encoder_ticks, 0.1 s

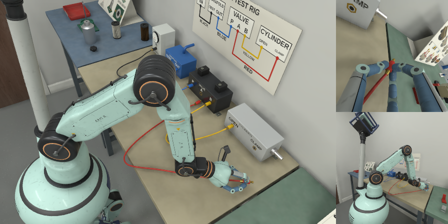R joints 28 39 124 -3 -54 79, 518 -293 59, 80 -41 -44, -34 -91 24, 9, tips 0 -17 146, 6 5 142, -10 8 144. Torso joints 280. Base. Camera 45 -589 924, 31 61 -73, 90 -43 2
2370,2486,3464,2015,1437,2946,9,0,-17,146,6,5,142,-10,8,144,280,0,0,2048

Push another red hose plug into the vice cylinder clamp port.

2394,2504,3377,1836,1504,3021,0,0,-8,142,3,3,141,-2,-2,138,280,0,0,2048
